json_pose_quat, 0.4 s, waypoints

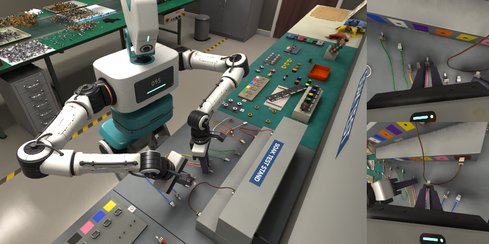R 455 -122 68, 9 58 -81, 12 -81 -57, 11. L 439 1 15, 17 9 -98, 48 -88 0, 16. Base. Camera 808 -541 820, -52 56 -65, 72 69 2
{"right": {"position": [0.455, -0.122, 0.068], "rotation": [0.304, -0.950, -0.042, -0.062], "gripper": 0.011}, "left": {"position": [0.439, 0.001, 0.015], "rotation": [0.025, -0.965, -0.245, -0.092], "gripper": 0.016}, "base": [0.000, 0.000, 0.000]}

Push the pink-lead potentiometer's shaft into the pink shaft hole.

{"right": {"position": [0.451, -0.124, 0.073], "rotation": [0.300, -0.951, -0.045, -0.063], "gripper": 0.000}, "left": {"position": [0.438, 0.001, 0.021], "gripper": 0.000}}
